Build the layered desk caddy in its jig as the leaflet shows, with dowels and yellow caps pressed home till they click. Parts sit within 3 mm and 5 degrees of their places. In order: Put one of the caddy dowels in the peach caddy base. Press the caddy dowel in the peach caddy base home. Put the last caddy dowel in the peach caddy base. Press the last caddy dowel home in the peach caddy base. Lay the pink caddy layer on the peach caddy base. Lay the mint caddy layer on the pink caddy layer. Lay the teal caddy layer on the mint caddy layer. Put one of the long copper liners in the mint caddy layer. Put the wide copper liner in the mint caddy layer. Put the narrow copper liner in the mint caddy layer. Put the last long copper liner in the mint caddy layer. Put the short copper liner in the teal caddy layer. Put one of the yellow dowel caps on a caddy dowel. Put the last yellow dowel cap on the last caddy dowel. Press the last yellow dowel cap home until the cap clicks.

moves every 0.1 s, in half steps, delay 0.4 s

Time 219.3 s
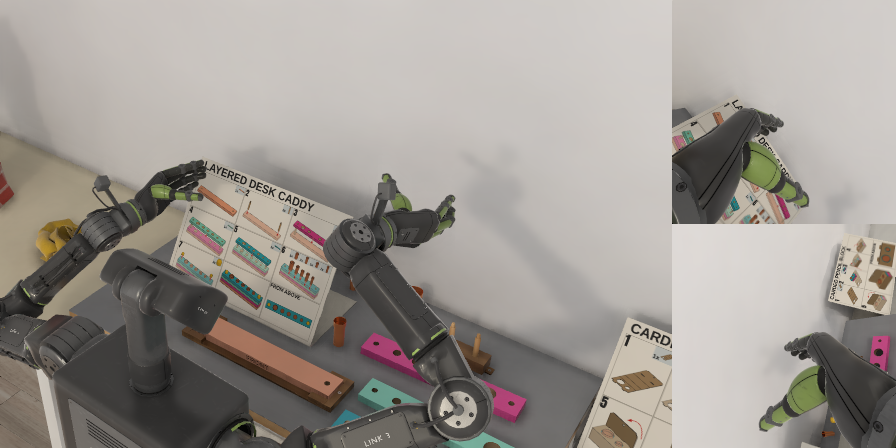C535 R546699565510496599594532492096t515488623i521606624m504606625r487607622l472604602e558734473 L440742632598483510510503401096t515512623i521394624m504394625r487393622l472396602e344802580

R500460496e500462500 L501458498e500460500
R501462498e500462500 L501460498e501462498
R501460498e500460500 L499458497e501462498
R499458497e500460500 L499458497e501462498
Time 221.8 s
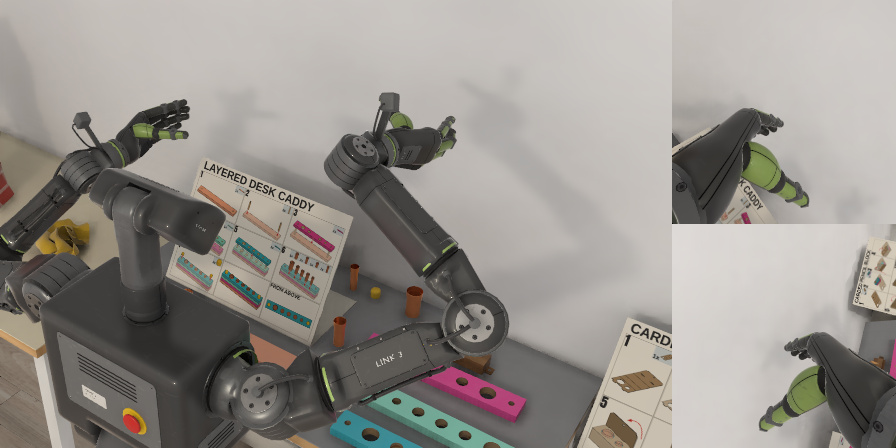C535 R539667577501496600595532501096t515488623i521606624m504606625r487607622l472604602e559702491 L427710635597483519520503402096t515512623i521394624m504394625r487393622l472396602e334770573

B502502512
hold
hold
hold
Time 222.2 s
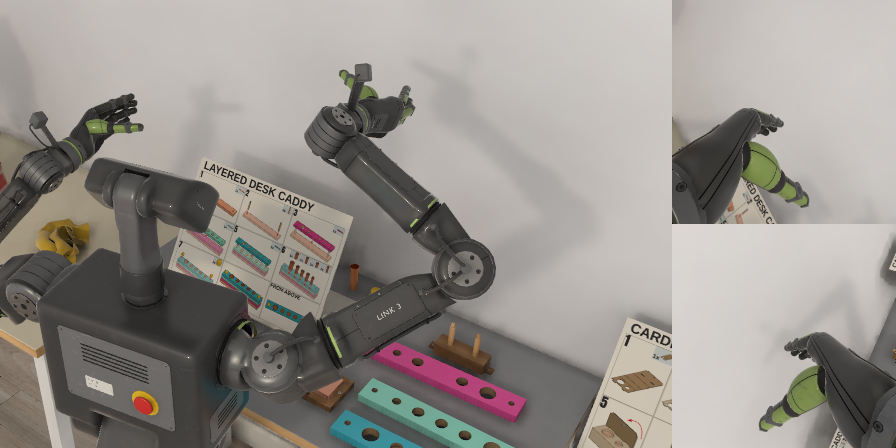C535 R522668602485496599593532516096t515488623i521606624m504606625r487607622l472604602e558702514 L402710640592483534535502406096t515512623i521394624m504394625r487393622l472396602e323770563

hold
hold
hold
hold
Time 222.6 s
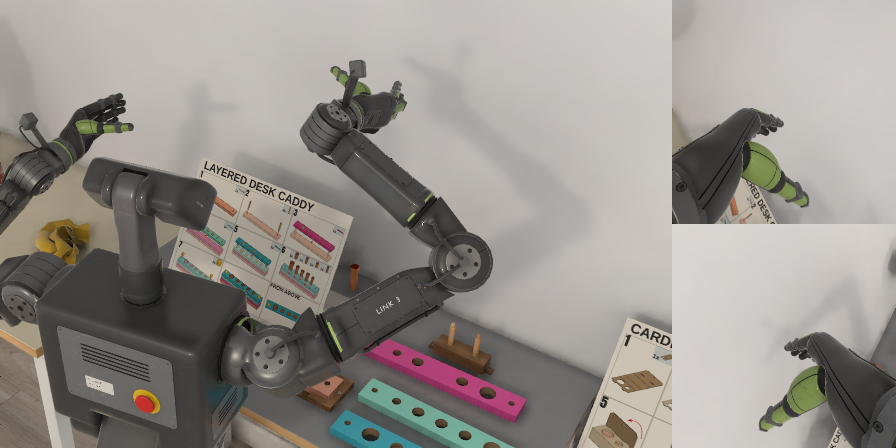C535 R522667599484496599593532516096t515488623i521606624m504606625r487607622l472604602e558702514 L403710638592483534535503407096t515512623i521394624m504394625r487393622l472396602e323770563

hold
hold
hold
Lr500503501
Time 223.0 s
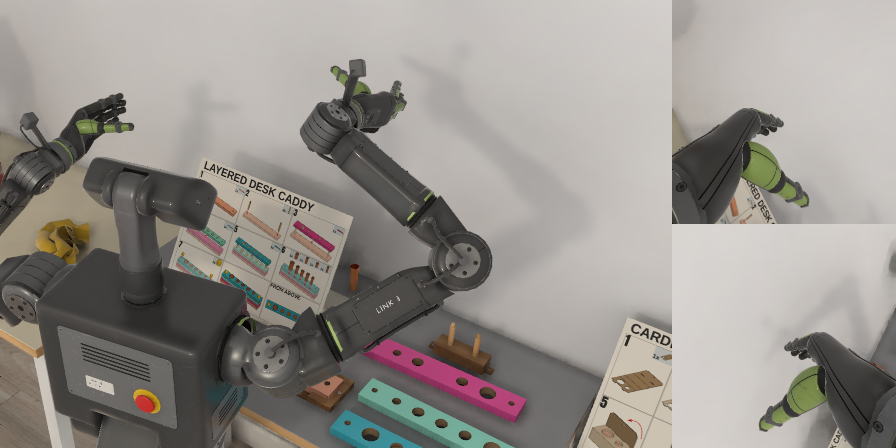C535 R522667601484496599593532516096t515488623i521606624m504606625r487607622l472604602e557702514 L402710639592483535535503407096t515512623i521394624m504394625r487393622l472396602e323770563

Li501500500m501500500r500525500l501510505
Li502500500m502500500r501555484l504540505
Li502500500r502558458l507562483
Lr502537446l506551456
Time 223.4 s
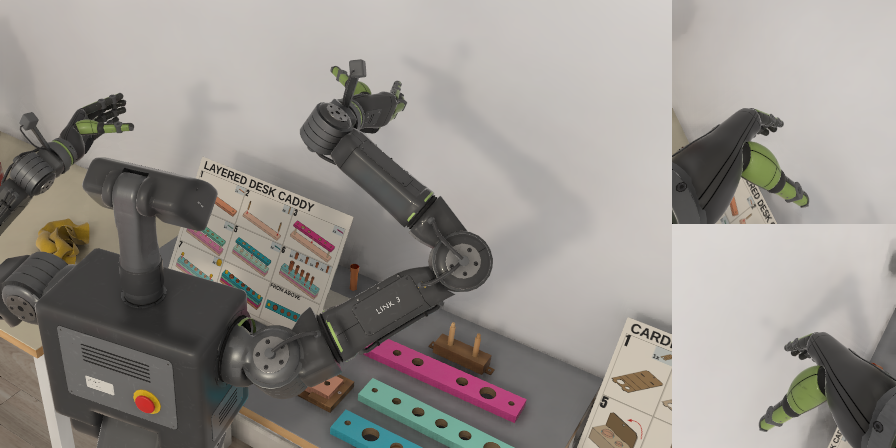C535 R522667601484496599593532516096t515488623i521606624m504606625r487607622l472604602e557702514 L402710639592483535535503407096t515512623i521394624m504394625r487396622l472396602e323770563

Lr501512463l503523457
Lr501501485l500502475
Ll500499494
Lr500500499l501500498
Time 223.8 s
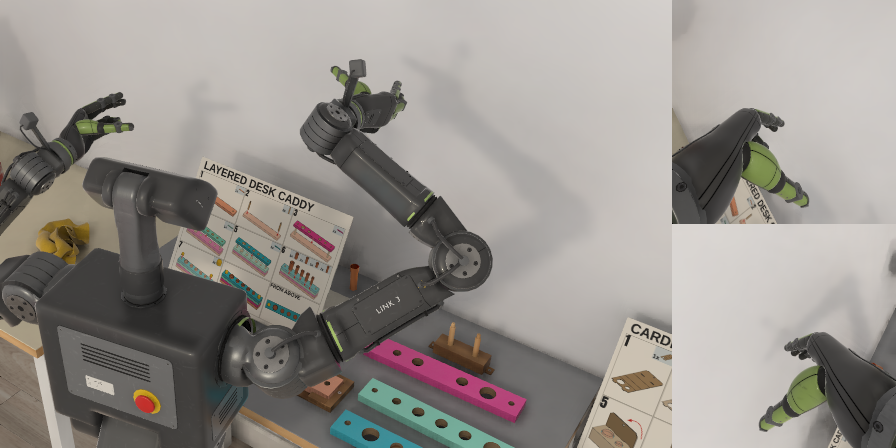C535 R522667601484496599593532516096t515488623i521606624m504606625r487607622l472604602e557702514 L402710639592483535535503407096t515512623i523394624m506394625r489460574l479462575e323770563

Rr500498500 Lr500500499l501500498
Ri501500500m501500500r500475500l501490505
Ri502500500m502500500r501445484l504460505
Ri502500500r502442458l507438483
Rr502463447l506449456
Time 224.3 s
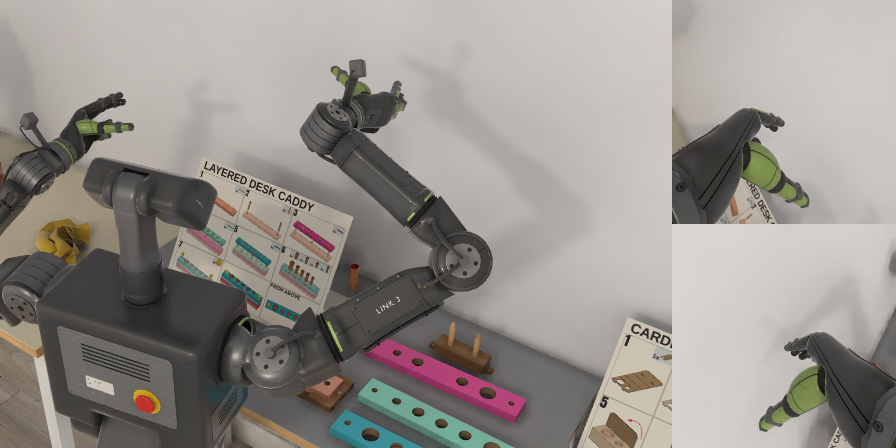C535 R522667601484496599593532516096t515488623i521606624m504606625r487606622l472604602e557702514 L402710639592483535535503407096t515512623i523394624m506394625r490460566l479462561e323770563

Rl503477457
Rl500498475
Rr500501497l500501494
R498500499499498502500t500506501i500491501m500493500r500500498l500501496 L501500498t500494501i500509501m500507500
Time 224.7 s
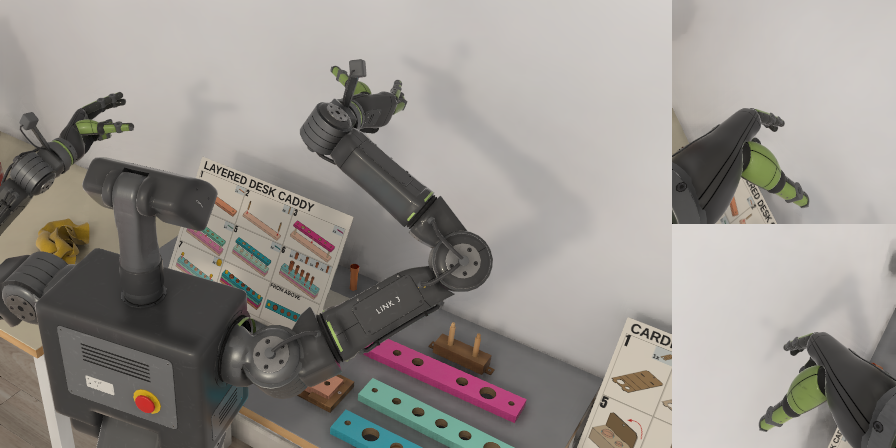C535 R522667601484496599593532516096t515488623i523606624m506606625r489540574l479538575e557702514 L402710639592483535535503407096t515512623i523394624m506394625r490460566l479461560e323770563

R493510505499492506500t500512501i500485501m500488500 L500504500500500504500t500488501i500515501m500512500
R483520514496486511500t500514501i501486500m500488500 L499512502500500512500t500486501i501514500m500512500
R476530519495480518500t500513500i501489500m500488500 L498518503501498514500t500494500i501504500m500510500
R470534522493476521500t500513500i500488500m500488500 L499524506500498516500t500495500i500502500m500505500
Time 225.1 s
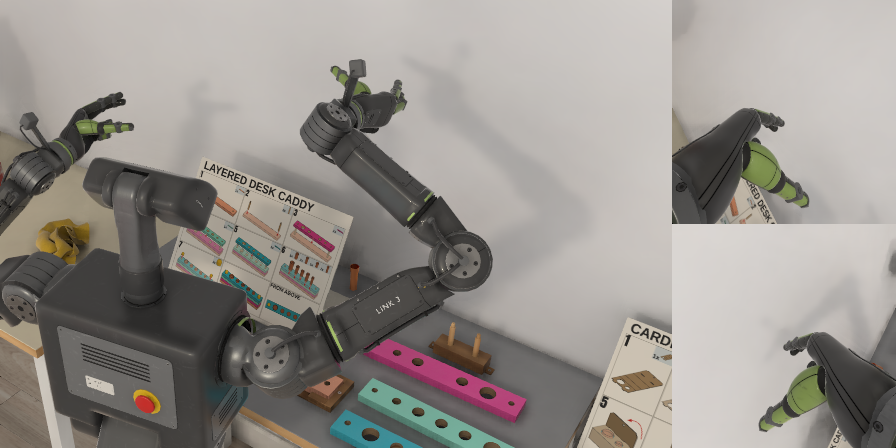C535 R522668601484496599593533516096t515489623i523603625m506605625r490540567l478539562e557702515 L402710639592483535535503407096t515511623i523397625m506396625r490460566l479461560e323770563

R462540523492472527500t500513500i500487500m500488500 L498528508498500520500t500497500i500502500m500501500
R456542521491468534500t500512500i500495500m500488500 L496532507499500522500t500492500i500505500m500501500r500499498l500499498
R454540518489466537500t500504500i500495500m501495500 L494534506500500525500t500496500i500501500m500502500r500499500l500499499
R454538513489468540500t500502500m501495500 L494534506500502525500t500501500i500499500m500501500r500500501
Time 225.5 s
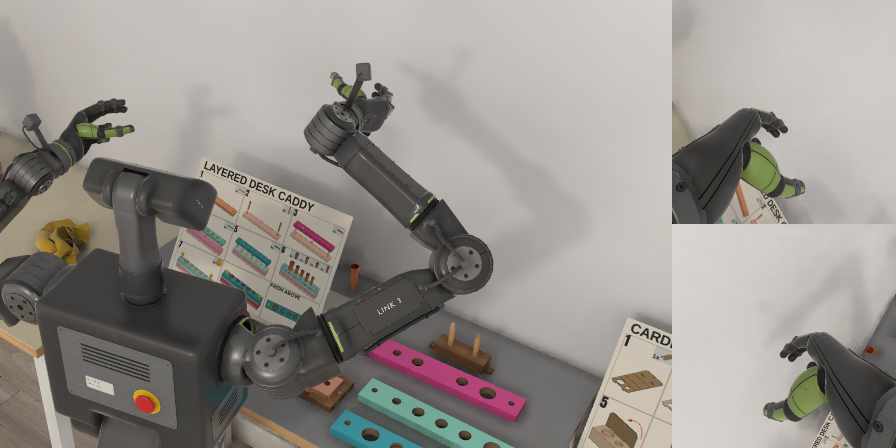C535 R515675606468497595583547529060t515509624i524582625m506586625r490540566l478539560e559706517 L402716641593494535536507407073t515498624i524410625m506410625r490460566l479461560e321768561

R454532509490470543500i500498500m500498500 L494534506500502525500t500503500
R456528505491470545500t500509499i500496500m500494499r500501499l501500498 L495534504501502523500
R458522502491470545500t500504500i500498500m500498500r500501500l501500500 L495534502501504523500
R463516497491472545500t500509499i499495499m500495499r500501498l501500498 L494534503501504523500
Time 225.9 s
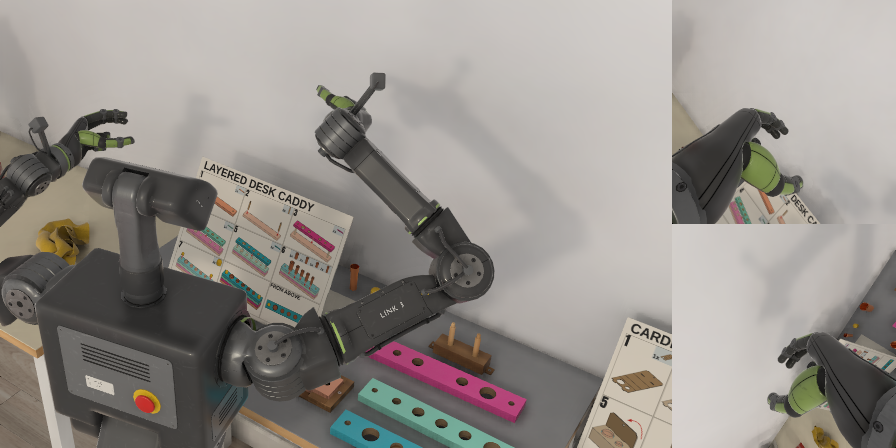C535 R503684610448492585557571542045t515516624i524576625m507577625r490540566l478539560e560713520 L400725643593511534533513406068t515494624i524412625m506411625r490460566l479461559e318764558

R468508496490476547500t500497500i500502500m500502500r500500501l500500501 L494534503501504523500
R473504494491478550500e503530502 L493532501501506523500
R478500495490478551500e503534502 L494532499501506523500e492480493
R485496494490480551500 L494532499501506523500
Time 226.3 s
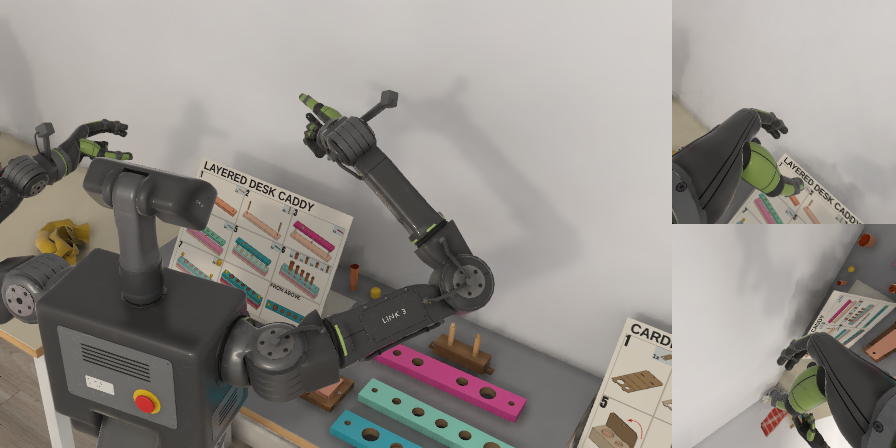C535 R495688611437479575524586545036t515522624i524573625m506573625r490541565l479539559e561721522 L399732644591526532528518406070t515495624i524411625m506410625r490460566l479461559e316761556

R491490495489482553500 L492530498504508523500
R497488496489484553500 L492530498502508522500
R506486497489486553500 L492528498503508520500
R513486498490488556500 L493528496503508520500
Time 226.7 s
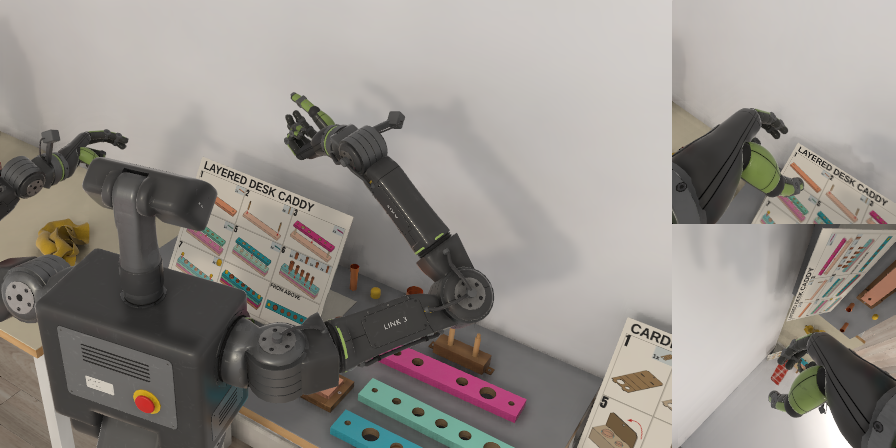C535 R489687610438460567483591538041t515519624i524575625m506575625r490540566l478539560e562729523 L397741644587541528520523405070t515495624i524411625m506410625r490460566l479461559e315758554

R521484500490490556500 L491528495503508520500
R528484504487492557500 L491526495503510520500
R536486506487492557500 L491526495503510520500
R541490509487494557500 L493526496503510520500
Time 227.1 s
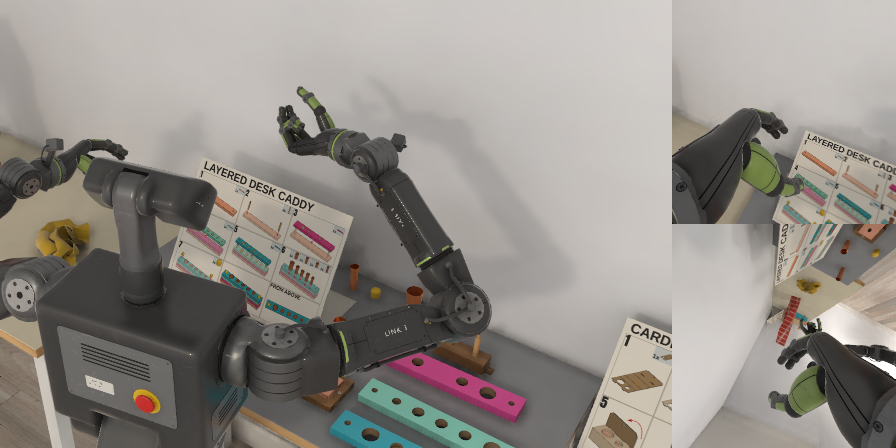C535 R491684610454440566439575525041t515519624i524575625m506575625r490540566l478539560e562738524 L395749644580555523509528404070t515495624i524411625m506410625r490460566l479461559e314757553

R549494511487496557500 L493524496504512518500
R555496512487498557500 L492524493504512518500
R561502513484500558500 L492524493504512518500
R565508515484502558500 L492522493506512517500
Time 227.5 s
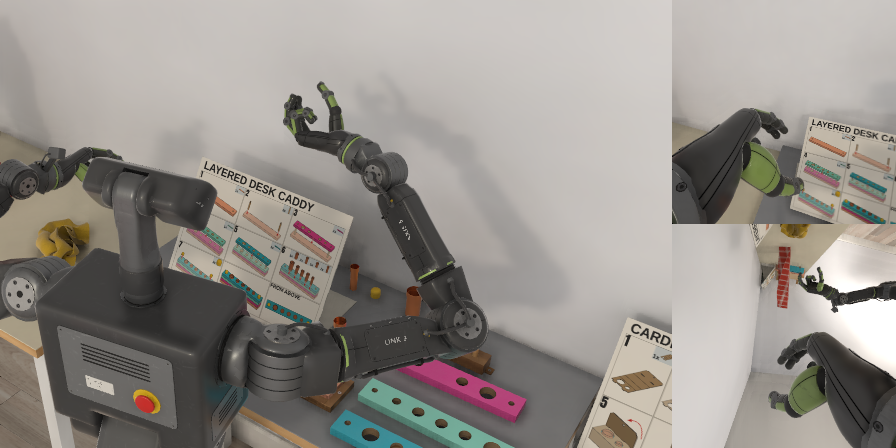C535 R500681613479433571412544515041t515519624i524575625m506575625r490540566l478539560e562746523 L392756644573566519497530405070t515495624i524411625m506410625r490460566l479461559e314757553

R570516518484502558500 L492520493506512517500
R574524518484504558500 L491520495505512516500
R579530519482506557500 L491520495505512516500
R579538519482506557500 L492520493505514516500
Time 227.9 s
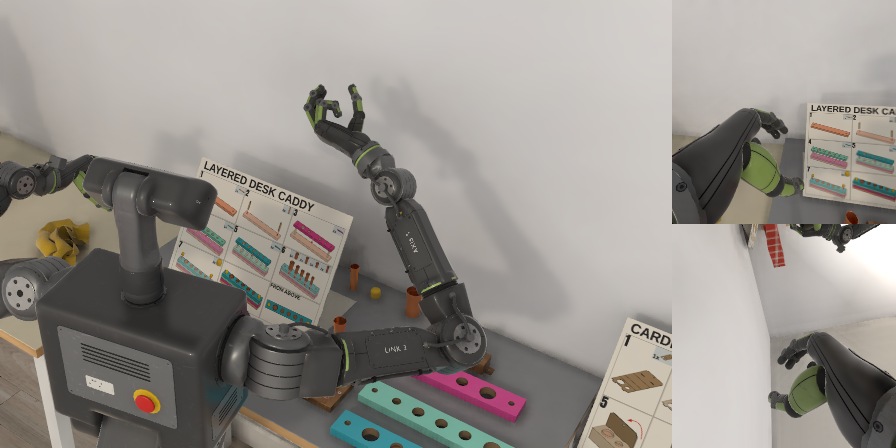C535 R515683617507439579401504512041t515519624i524575625m506575625r490540566l478539560e562751520 L390762643565575515484533407070t515495624i524411625m506410625r490460566l479461559e314757553

R580548517482508557500 L492520493506514515500
R578556516481510556500 L492518493507512513500
R577564513479510555500 L492516493507514513500e499492502
R578572511479512555500 L492516493506514515500
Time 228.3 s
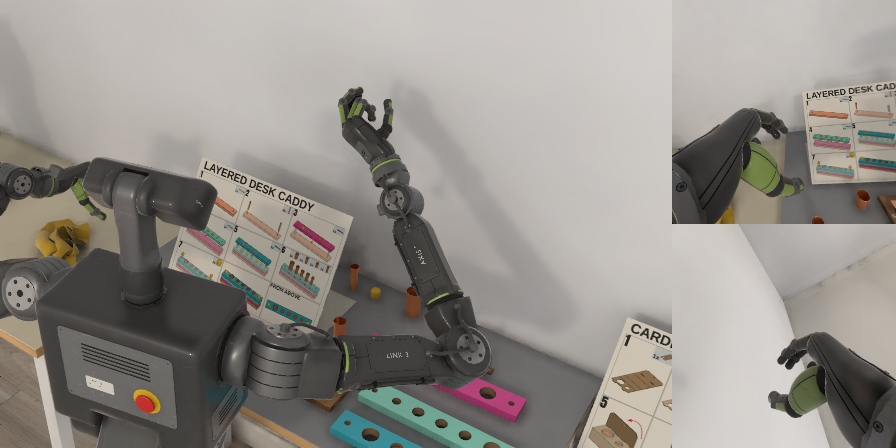C535 R533691622533459585409463518041t515519624i524575625m506575625r490540566l478539560e564753514 L388767642557582511471533410070t515495624i524411625m506410625r490460566l479461559e314756553

R576580508479512555500 L493516496507514513500
R572588506477514554500 L493516496507514513500
R568594501477516554500 L493516496507514513500
R563600494475516553500e504496480 L494516494508514511500
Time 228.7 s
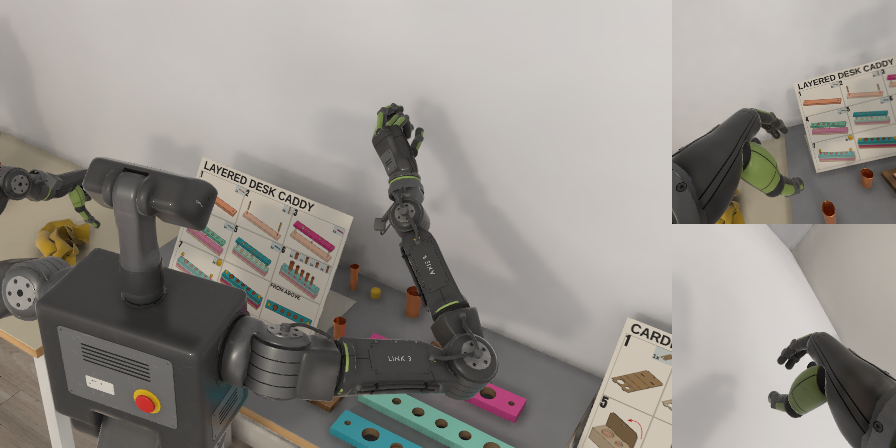C535 R551708626551491586433434533041t515519624i524575625m506575625r490540566l478539560e565752508 L386772641549586510458533416070t515495624i524411625m506410625r490460566l479461559e313756553

R557606488474516552500e505494478 L494514494508514511500
R554606482475518550500e504500477 L493512496509514509500
R545614477475518550500e502502480 L493512496509516509500
R539616471473518549500 L493514496509516509500
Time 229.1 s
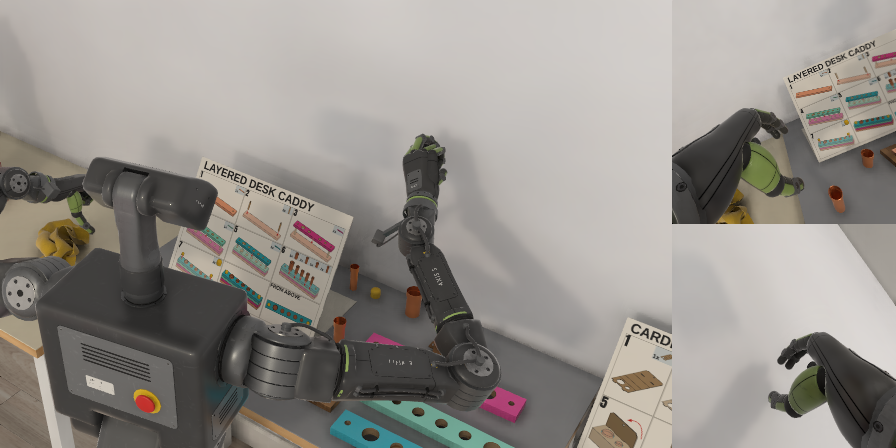C535 R564728626556523579463421549042t515519624i524575625m506575625r490540566l478539560e566753504 L384775641543590509448534422070t515495624i524411625m506410625r490460566l479461559e314756553

R531618465471518548500 L495512497509514509500
R523616458471520548500 L495512497509514509500
R516612451470520545500 L495510497510514508500
R509606450472518542500 L495510497508514507500
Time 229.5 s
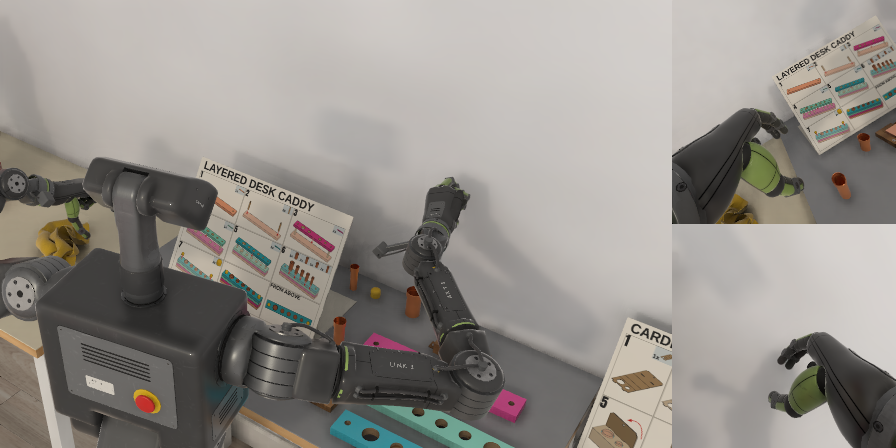C535 R574754621550558564501426567042t515519624i524575625m506575625r490540566l478539560e567753499 L382779640538592510436534431070t515495624i524411625m506410625r490460566l479461559e314756554

R504590452475516537500 L497510498508512507500
R499576456478514531500 L498506499508510507500
R497558464482512524500e502494492 L498506499505508503500
R496542470485510519500 L498504499503506502500
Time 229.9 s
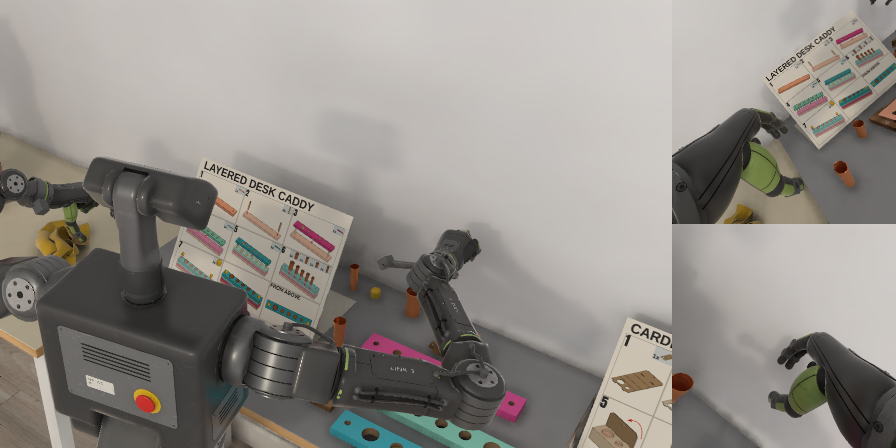C535 R577781610533584543534447578042t515519624i524575625m506575625r490540566l478539560e567754495 L381782640534593512427534440070t515495624i524411625m506410625r490460566l479461559e314756555

R496526477489506512500
R499516486493502508500 L499498497502502501500
R499506493 L499498497
hold
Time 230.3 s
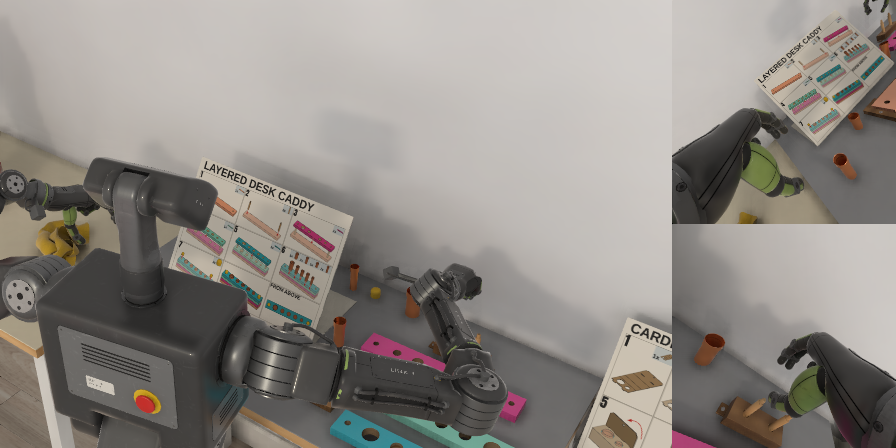C535 R576795602518594528550467580042t515519624i524575625m506575625r490540566l478539560e567754493 L381784640532594514423534446070t515495624i524411625m506410625r490460566l479461559e315757555

hold
hold
L499498497
hold
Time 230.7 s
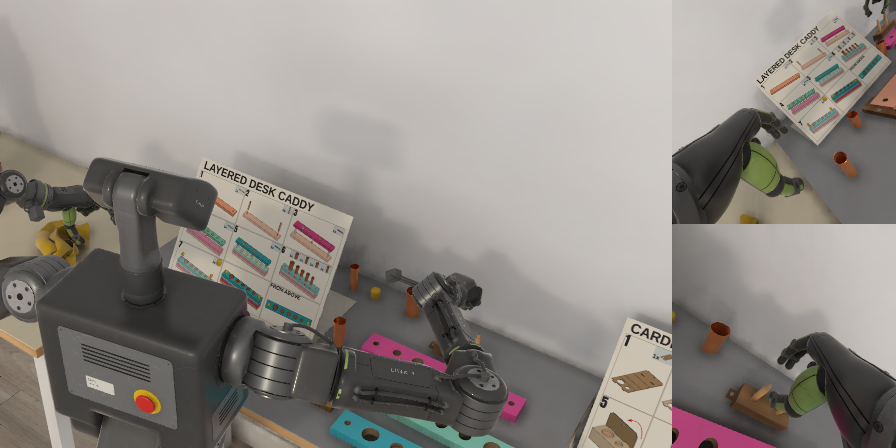C535 R576797600515596525552471580042t515519624i524575625m506575625r490540566l478539560e567754492 L380784640531594515422534447070t515495624i524411625m506410625r490460566l479461559e315757555

R499496497
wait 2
Rt500501500i500499500
R501508498t500505500i500495500m500496500
R502518497498502499500
R504530497i500495500m500496500
R504536497t500503500i500495500m500496500
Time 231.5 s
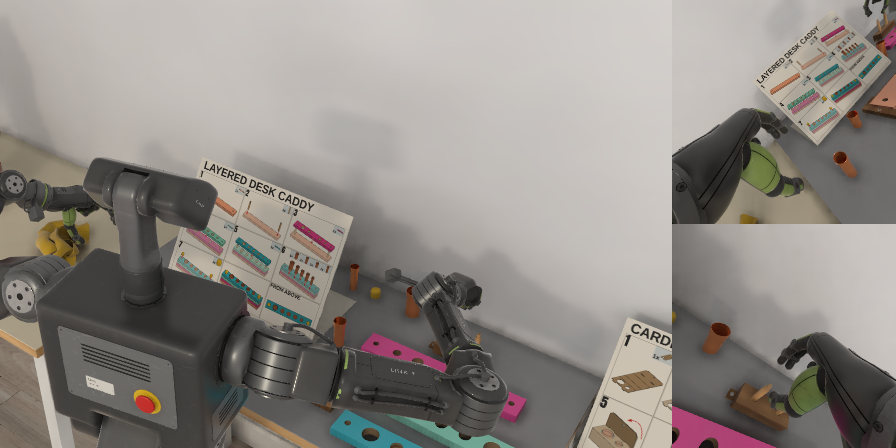C535 R576797600515596525552471580041t515519624i524575625m506575625r490540566l478539560e567754492 L380784640531594515422534447070t515495624i524411625m506410625r490460566l479461559e315757555

R504536497t500503500i500495500m500496500
R502534497i500495500m500496500
R499528497t500503500i500495500m500496500
R499520497t500503500i500495500m500496500
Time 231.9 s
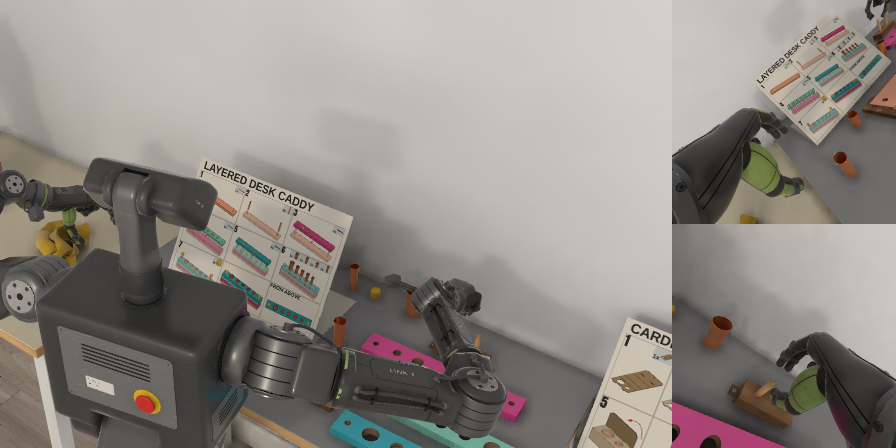C535 R577803600516596524552472580031t515524624i524569625m506570625r490540566l478539560e567756493 L380784640531594515422534447070t515495624i524411625m506410625r490460566l479461559e315757555

Rt500503500i500495500m500496500
Rt500503500i500495500m500496500
Rt500504500i500494500m500496500
Ri500494500m500496500
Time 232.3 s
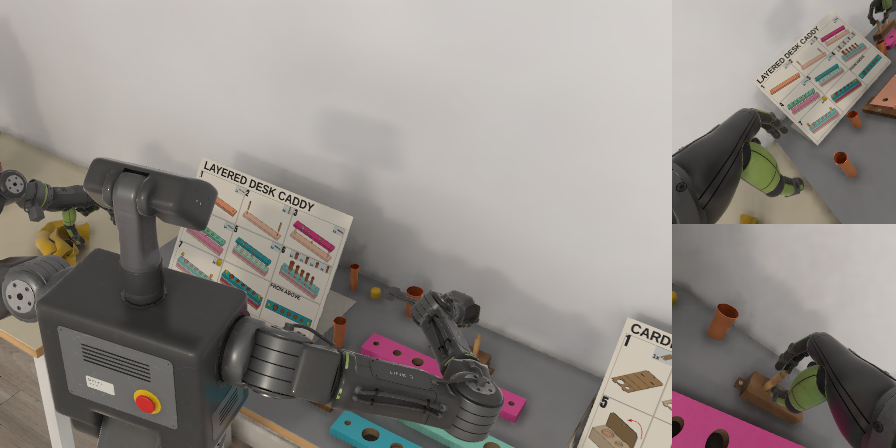C535 R577810600516596524552471580020t515528624i524561626m506565625r490540566l478539560e566758493 L380784640531594515422534447070t515495624i524411625m506410625r490460566l479461559e315757555

Rt499504500i500494499m500496500
Rt499504500i500495499m500496500
Rt500504500i500497500m500496500
Rt500502500m500495500
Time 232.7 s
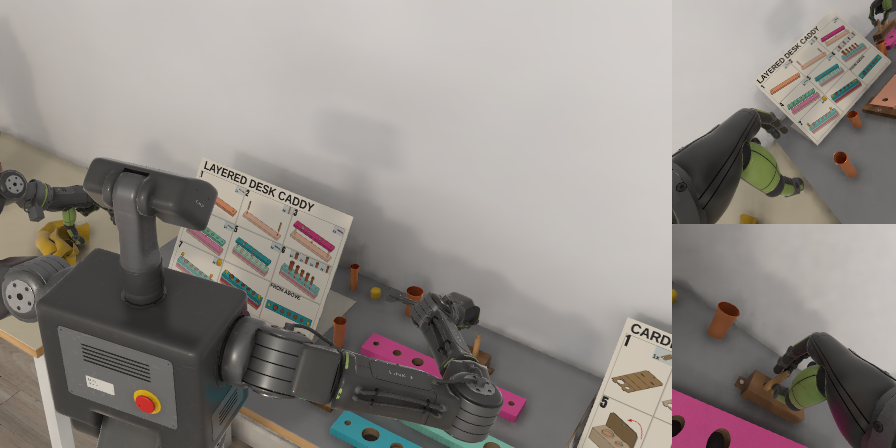C535 R577810600516596524552471580011t516531624i524555626m506560625r490540566l478539560e566758493 L380784640531594515422534447070t515495624i524411625m506410625r490460566l479461559e315757555

Rt500503499m500499499
Rt501507498i499498499m500498498r500500498l501500498
Rt501509497i499497498m499497498r500500497
Rt501510497i499496498m499495498l501500497
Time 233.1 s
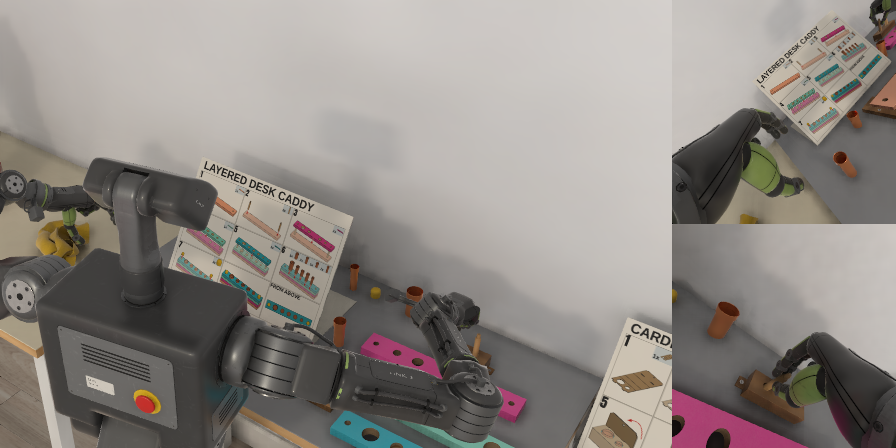C535 R577810600516596524552471580005t515534625i524551626m507557626r490540566l478539560e566758493 L380784640531594515422534447070t515495624i524411625m506410625r490460566l479461559e315757555

Rt500506498i499497499m500496498
Rt500501500i500500501m501499500r500500501l500500501
Rt500498501i500502501m501501500
Rt500496500i501506501m500503500
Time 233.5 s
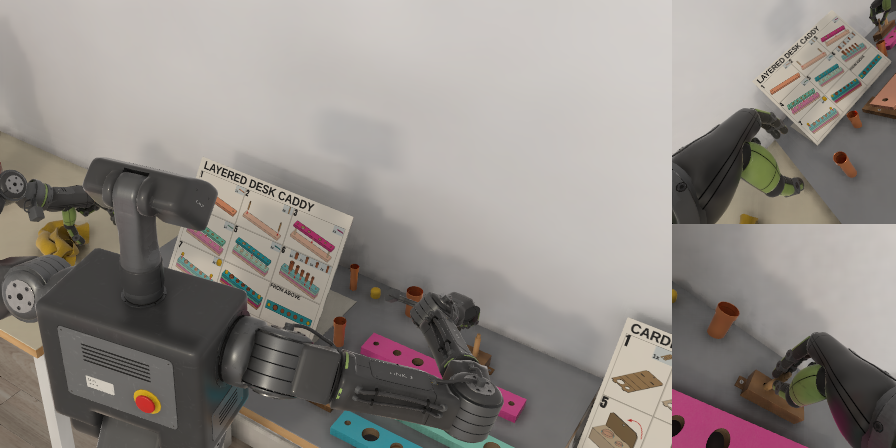C535 R577810600516596524552471580002t515536624i524550625m506557625r490540563l479539557e566758493 L380784640531594515422534447070t515495624i524411625m506410625r490460566l479461559e315757555

Rt500494500i500504500m500505500
Rt500493500i500514500m500507500r500500501l500500501
Rt500497500i500511499m500504500
Ri500508500r500500501
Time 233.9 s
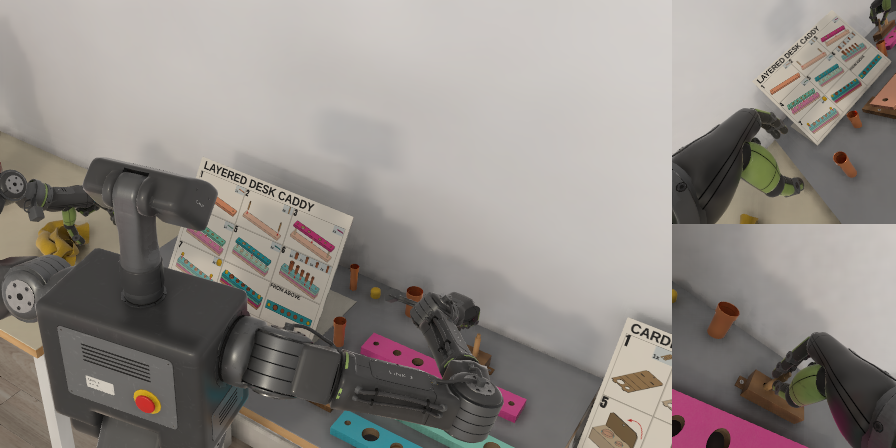C535 R577810600516596524552471580006t515534624i524552626m507559625r490540564l479539558e566758493 L380784640531594515422534447070t515495624i524411625m506410625r490460566l479461559e315757555

R501500498t500501500r500500501
hold
R501500498
R501500498
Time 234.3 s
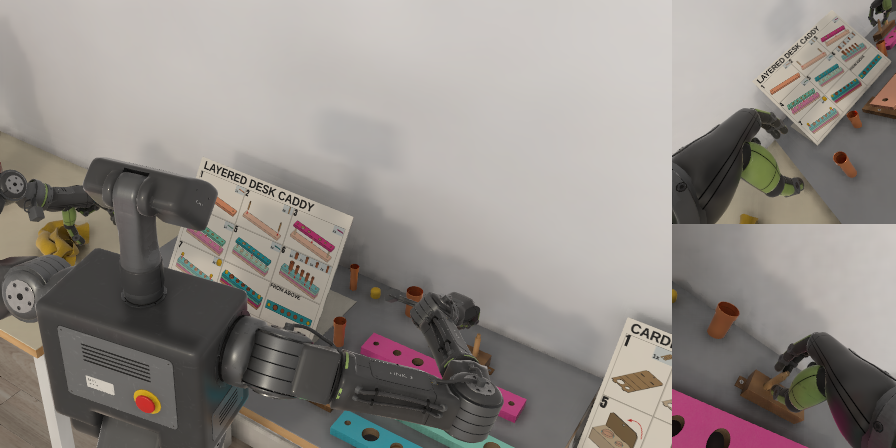C535 R577810600516596524552471580021t515529624i524564625m507565625r490540565l478539559e566758493 L380784640531594515422534447070t515495624i524411625m506410625r490460566l479461559e315757555

hold
hold
hold
Rt500505500i500494500m500495500
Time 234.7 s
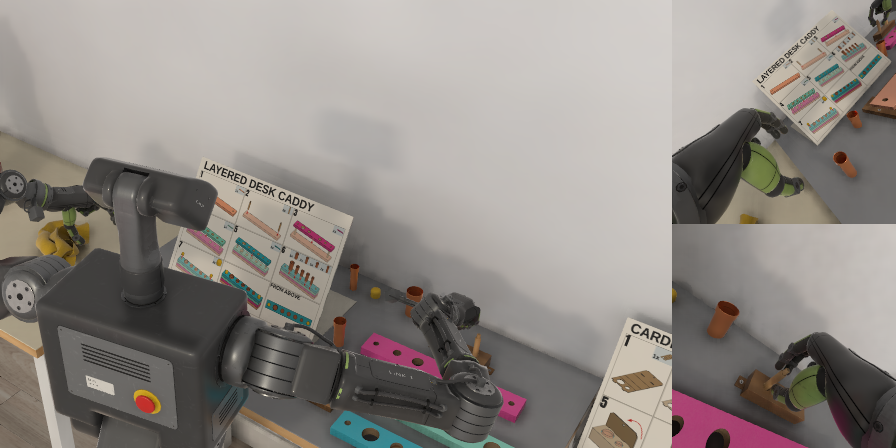C535 R577811600516596524552471580020t515529624i524564626m507565625r490540566l478539559e566759493 L380784640531594515422534447070t515495624i524411625m506410625r490460566l479461559e315757555

hold
Ri500493500m500495500
Rt500504500i500493500m500494500
Rt500504500i500493500m500494500
Rt500504500i500493499m500494500
Rt500502499i499497499m499499499
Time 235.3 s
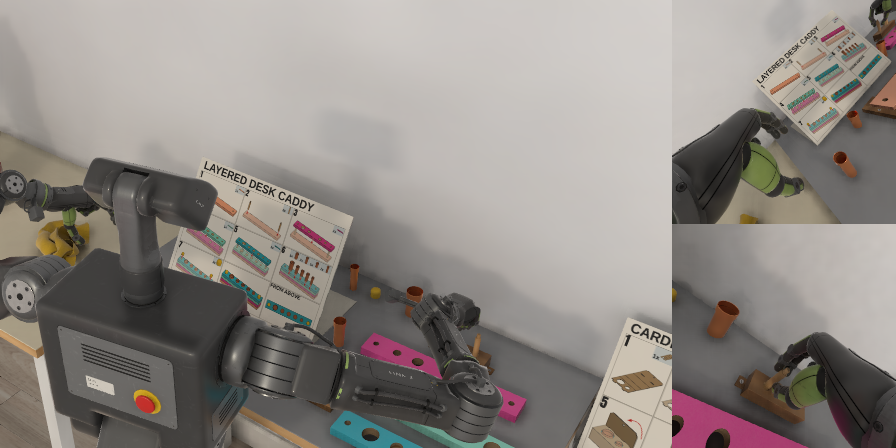C535 R577811600516596524552471580010t515534624i524559626m507560625r490540566l478539559e566759493 L380784640531594515422534447070t515495624i524411625m506410625r490460566l479461559e315757555

Rt501507498i498496498m499498498r500500499l501500499
Rt501511496i498496498m499497497r500500497l501500497
Rm500496498
R499498497i499494498r500500497l501500497
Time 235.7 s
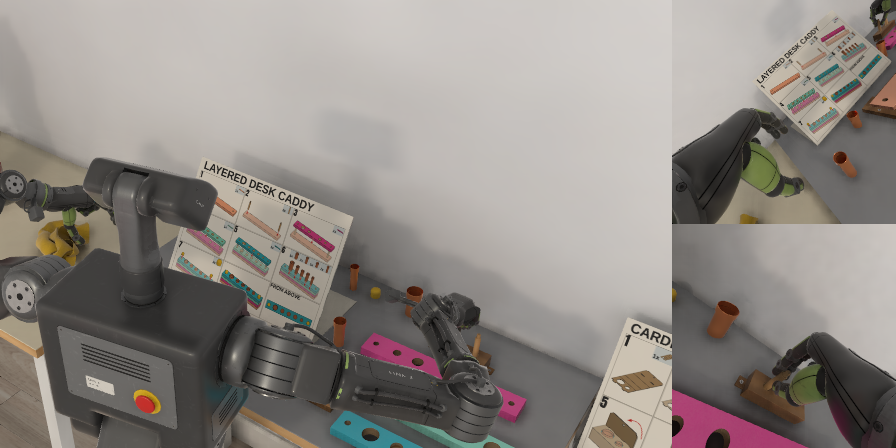C535 R577810600516596524552471580005t515534625i525553626m507555626r490540566l478539559e566759493 L380784640531594515422534447070t515495624i524411625m506410625r490460566l479461559e315757555

Rr500500497l501500498
Rl500500498
Rr500500497l500500498
hold
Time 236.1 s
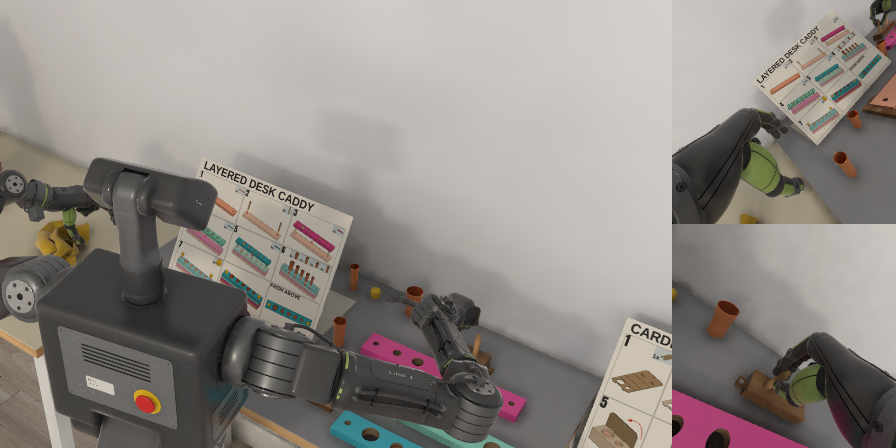C535 R577811600516596524552472580004t515536624i524554626m506555625r490540563l479539557e566759493 L380784640531594515422534447070t515495624i524411625m506410625r490460566l479461559e315757555

R501492498m500495498r500501497l500501498
R501480498
R499464497
R497452496r500501499l500501499
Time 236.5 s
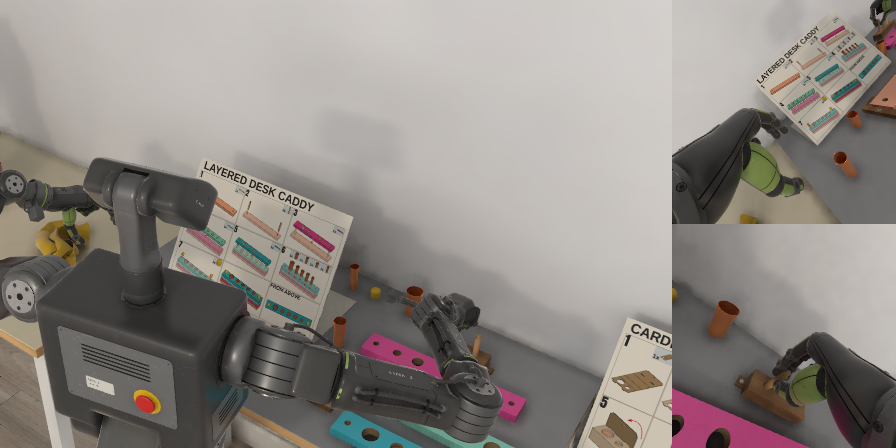C535 R577811600516596524552471580003t515536624i524553626m506555625r490540559l479539554e566759493 L380784640531594515422534447070t515495624i524411625m506410625r490460566l479461559e315757555

R486444497502496501500
R463442493502492501500
R437450490500488500500r499501499l500501499
R415466489500484500500
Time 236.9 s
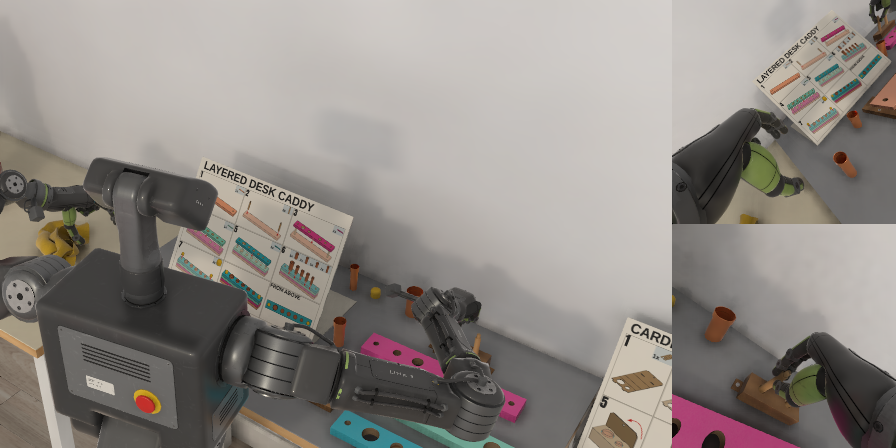C535 R577804600516596524552471580003t515536624i524553626m507555625r490541557l478541552e566756492 L380784640531594515422534447070t515495624i524411625m506410625r490460566l479461559e315757555

R402480487500482500500e501494503
R398492487500482500500
R397496488500484500500
R395500487500484500500
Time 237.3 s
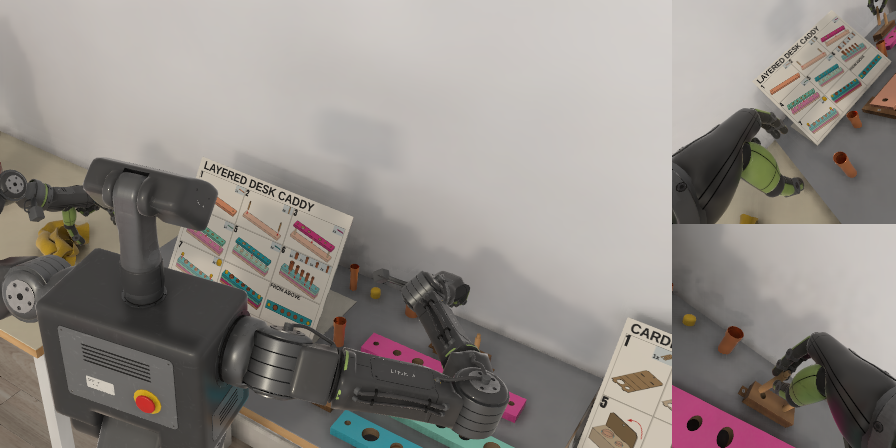C535 R561794598513596526544471585003t515536624i524553626m507555625r490542556l478542551e567753491 L380784640531594515422534447070t515495624i524411625m506410625r490460566l479461559e315757555

R397498488500482500500
R396498490499482502500
R396498493499482502500e490522547
R397498496500482500500
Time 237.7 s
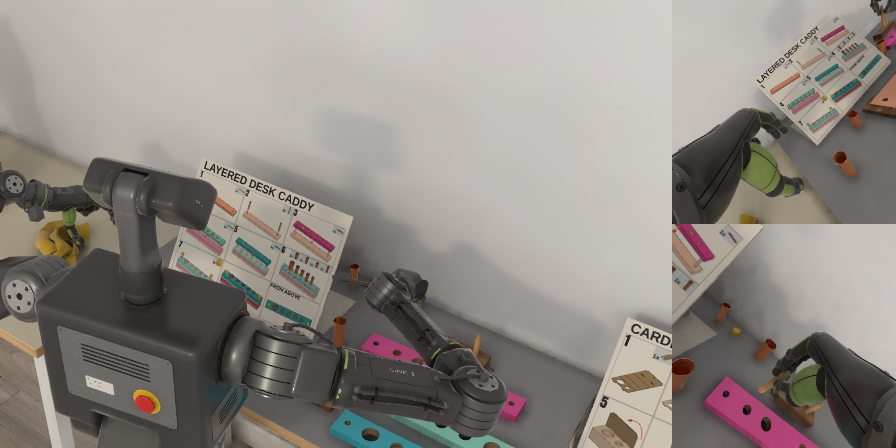C535 R541793596511596527534471589003t515536624i524553626m507555625r490542556l478542551e567756494 L380784640531594515422534447070t515495624i524411625m506410625r490460566l479461559e315757555

R398498498500482500500
R396498502500480500500
R396498506500480500500
R397498509500480500500e463526575
